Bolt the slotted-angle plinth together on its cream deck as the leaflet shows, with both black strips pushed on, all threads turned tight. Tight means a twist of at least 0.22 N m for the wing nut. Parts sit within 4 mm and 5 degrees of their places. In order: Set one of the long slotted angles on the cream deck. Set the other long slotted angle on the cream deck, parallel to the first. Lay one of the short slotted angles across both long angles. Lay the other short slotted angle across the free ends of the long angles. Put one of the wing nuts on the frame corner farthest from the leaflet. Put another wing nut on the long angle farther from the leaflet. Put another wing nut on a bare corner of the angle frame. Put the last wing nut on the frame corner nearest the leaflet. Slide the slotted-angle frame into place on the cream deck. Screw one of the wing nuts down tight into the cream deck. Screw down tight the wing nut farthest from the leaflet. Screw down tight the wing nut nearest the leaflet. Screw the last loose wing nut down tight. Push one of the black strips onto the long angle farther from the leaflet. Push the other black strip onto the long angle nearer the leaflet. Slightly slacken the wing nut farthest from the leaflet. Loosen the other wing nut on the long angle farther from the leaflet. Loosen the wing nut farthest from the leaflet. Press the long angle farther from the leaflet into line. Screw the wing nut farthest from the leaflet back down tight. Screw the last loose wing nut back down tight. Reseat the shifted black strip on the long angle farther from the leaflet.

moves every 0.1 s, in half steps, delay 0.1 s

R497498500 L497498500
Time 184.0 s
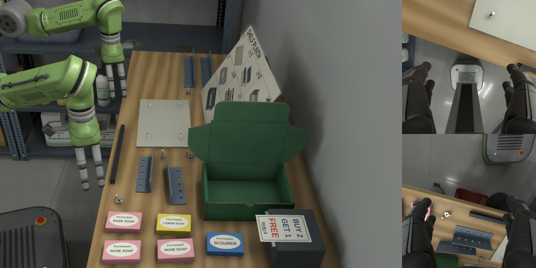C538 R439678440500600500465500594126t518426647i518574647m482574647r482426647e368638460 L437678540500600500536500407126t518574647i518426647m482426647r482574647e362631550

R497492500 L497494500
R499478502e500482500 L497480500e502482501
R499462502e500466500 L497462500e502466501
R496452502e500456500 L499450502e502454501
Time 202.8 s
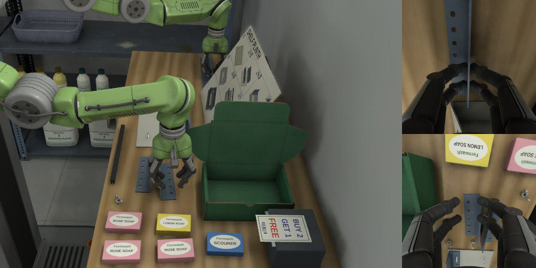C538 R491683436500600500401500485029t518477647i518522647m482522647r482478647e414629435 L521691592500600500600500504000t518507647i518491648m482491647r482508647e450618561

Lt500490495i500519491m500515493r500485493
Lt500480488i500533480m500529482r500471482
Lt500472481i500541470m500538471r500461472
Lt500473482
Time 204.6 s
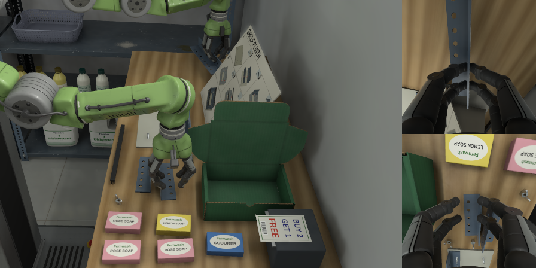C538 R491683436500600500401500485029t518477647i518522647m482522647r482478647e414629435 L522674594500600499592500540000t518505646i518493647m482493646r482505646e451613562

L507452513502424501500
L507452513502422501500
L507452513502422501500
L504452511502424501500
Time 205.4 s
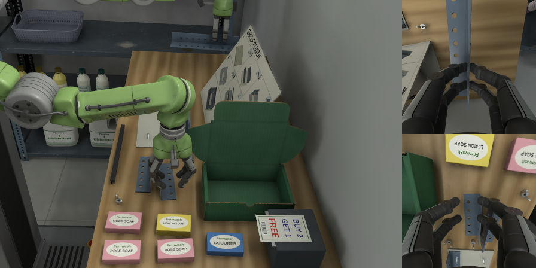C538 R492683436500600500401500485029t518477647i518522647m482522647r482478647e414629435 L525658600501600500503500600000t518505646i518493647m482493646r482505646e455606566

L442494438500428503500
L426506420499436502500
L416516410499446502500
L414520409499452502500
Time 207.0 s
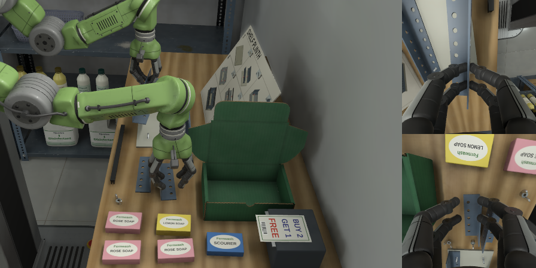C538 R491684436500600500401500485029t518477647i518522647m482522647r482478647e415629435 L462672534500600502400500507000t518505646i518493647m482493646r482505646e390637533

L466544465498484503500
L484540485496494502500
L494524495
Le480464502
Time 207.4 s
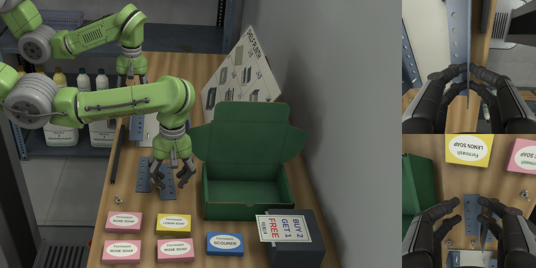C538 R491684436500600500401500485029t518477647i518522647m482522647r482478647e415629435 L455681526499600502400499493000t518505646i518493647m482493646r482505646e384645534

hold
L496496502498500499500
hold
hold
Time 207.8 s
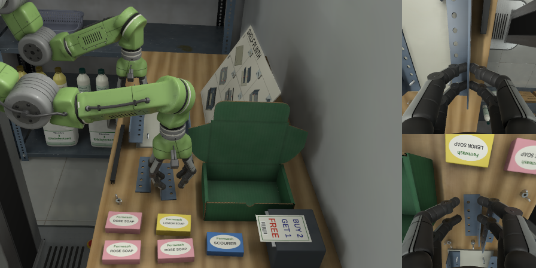C538 R491684436500600500401500485029t518477647i518522647m482522647r482478647e414629435 L455682526499600501400499493000t518505646i518493647m482493646r482505646e383646534

hold
hold
L500498500
hold
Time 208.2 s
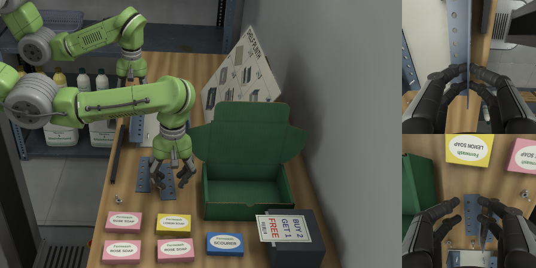C538 R492684436500600500401500485029t518477647i518522647m482522647r482478647e415629435 L455682526499600501400499493000t518505646i518493647m482493646r482505646e383646534

L497498500497500498500
Le486460502
Le489458501
Le492456501
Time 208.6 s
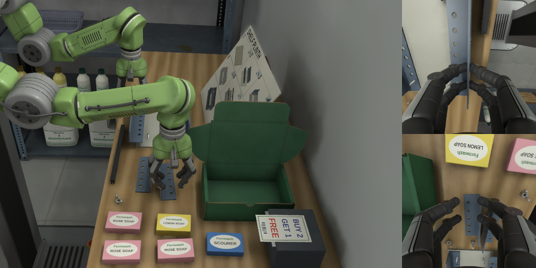C538 R491683436500600500401500485029t518477647i518522647m482522647r482478647e415629435 L455682526500600500400500493000t518505646i518493647m482493646r482505646e383646534

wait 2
L511498509497500498500
L521500519495500493500e510502497
L525504523495500491500e508504496
L521510519496498492500
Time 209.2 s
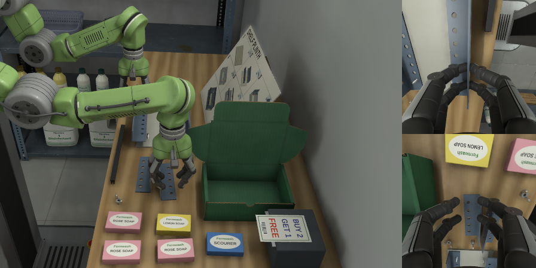C538 R491683436500600501401500485029t518477647i518522647m482522647r482478647e415629435 L457683528502600499400502493000t518505646i518493647m482493646r482505646e384647534

L511512512
L502512504498500496500
L497514500
L497514498498500499500
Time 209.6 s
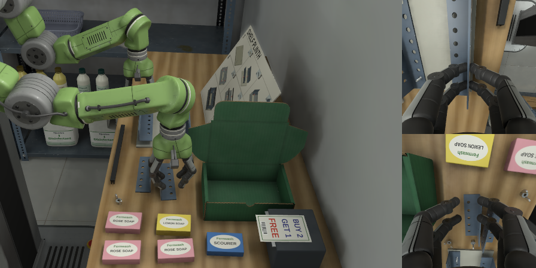C538 R492683436500600500401500485029t518477647i518522647m482522647r482478647e415629435 L461686530505600498400505492000t518505646i518493647m482493646r482505646e384649534

L496514499
L496512499
L496506499
L497500500
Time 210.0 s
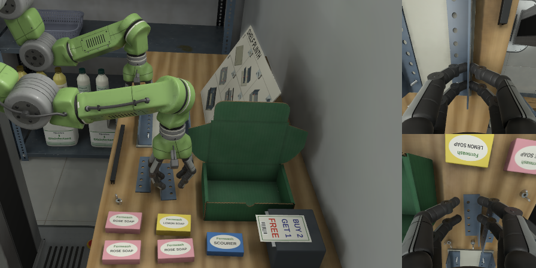C538 R491684436500600500401500485029t518477647i518522647m482522647r482478647e415629435 L460690530505600498400505492000t518505646i518493647m482493646r482505646e383650534

hold
hold
R490500510
R479502519
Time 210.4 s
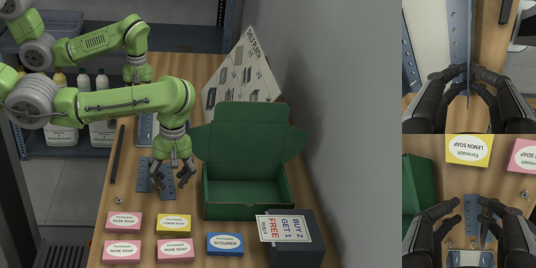C538 R491684436500600501401500485029t518477647i518522647m482522647r482478647e415629435 L460690530506600498400506492000t518505646i518493647m482493646r482505646e383650534

R478506521
R482510516
R490514510
R495516503
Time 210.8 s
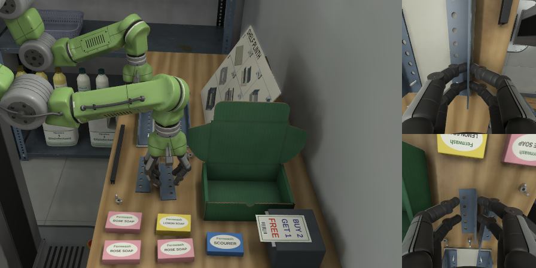C538 R488685440500600500401500485029t518477647i518522647m482522647r482478647e411630436 L460690530506600498400506492000t518505646i518493647m482493646r482505646e383650534

R497512500
R497508500500502500500
R500504500
R504502501
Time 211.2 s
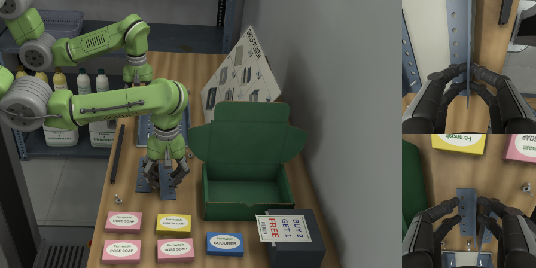C538 R487688440500600500401500485029t518477647i518522647m482522647r482478647e411631436 L460690530506600498400506492000t518505646i518493647m482493646r482505646e383650534

R507504501
R509506502
R509508502
R509510502 Li500540470r500465476
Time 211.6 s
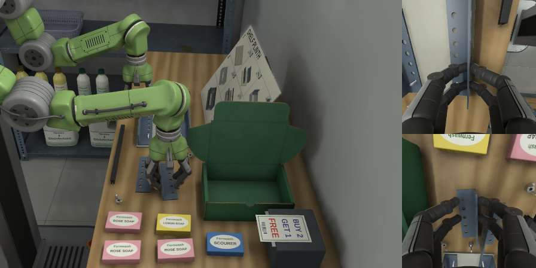C538 R489689440500600500401500485030t518477647i518523647m482524647r482478647e412632436 L460690530506600498400506492000t518505646i518493647m482493646r482505646e383650534

R507508501
R504506501
hold
Rm500498499
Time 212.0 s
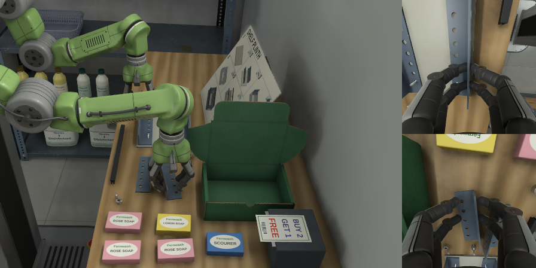C538 R491691440500600500401500486030t518477647i518523647m482524647r482478647e414632436 L460690530506600498400506492000t518505646i518493647m482493646r482505646e383650534

hold
Rm500499500
hold
Rt500502500i500497500m500498500r500502500
R497500500500498500500t500505500i500495500m500495500r500505500
R497500500500496500500i500495500m500495500r500505500
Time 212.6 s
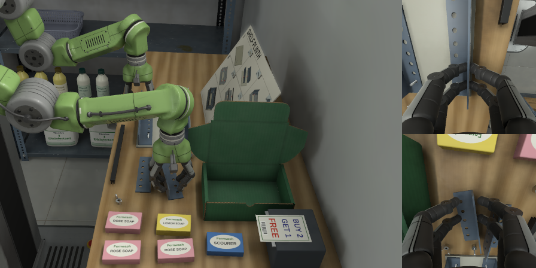C538 R491691441500600500401500486030t518477647i518523647m482523647r482478647e414632436 L460690530506600498400506492000t518505646i518493647m482493646r482505646e383650534

R496500499500496500500t500505500i500495500m500498500r500505500
R496498499498494499500t500505500i500495500m500501500r500505500
R494498501498494499500t500505500i500495500r500505500
R494498501500494500500t500505500i500495500r500505500
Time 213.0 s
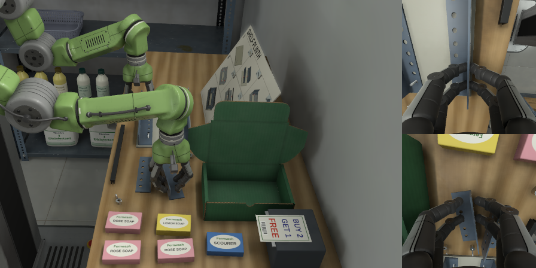C538 R491691440500600500402500482016t518484647i518516647m482519647r482484647e414632436 L460690530506600498400506492000t518505646i518493647m482493646r482505646e383650534

R493500499500494500500t500505500i500495500r500505500
R493500499500492500500t500505500i500494500r500505500
R494500501500492500500t500505500i500494500r500505500
R496498499500494500500t500505500i500497500r500506500
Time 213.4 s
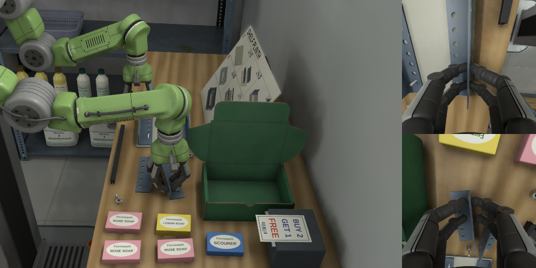C538 R490691440500600500403500477004t518490647i518511647m482521647r482489647e413632436 L460690530506600498400506492000t518505646i518493647m482493646r482505646e383650534

R496498499500494500500t500503499i500494498m500494499r500505498
Rt500513492i500479488m500478491r500519489
R497500500500498500500t500522486i500465477m500465482r500531479
R497498500t500525483i500461471m500467479r500533475
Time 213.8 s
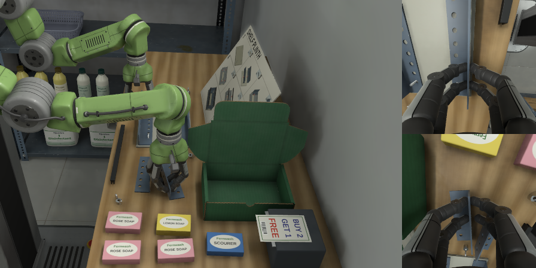C538 R489691440500600500404500473000t518494646i518508647m482514645r482495645e412632436 L460690530506600498400506492000t518505646i518493647m482493646r482505646e383650534

Ri500462473m500470482r500530479
hold
hold
Ri500462473
hold
R497496500
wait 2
R499478502i500462472r500529480 L497498500t500478487i500534478m500531479r500471483
